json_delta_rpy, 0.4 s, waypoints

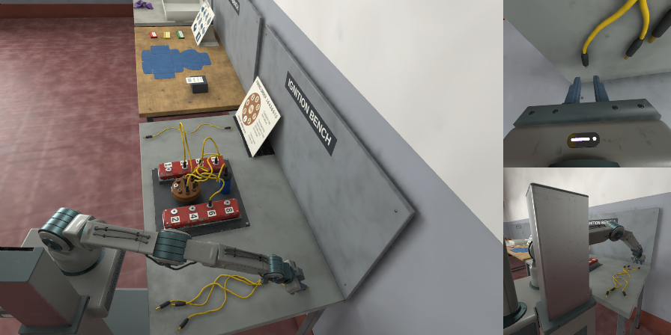R 1 -826 65, 11 -64 -76, 99 15 2, 24. Base. Camera -518 -511 1210, 70 -8 -71, -3 -100 9

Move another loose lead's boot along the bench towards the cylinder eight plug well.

{"arm": {"position": {"x": -0.9, "y": -1.5, "z": -51.8}, "rotation": {"roll": -1.4, "pitch": 0.9, "yaw": -0.9}}, "base": {"forward": 0.0, "left": -0.1, "turn_left": 0.0}}
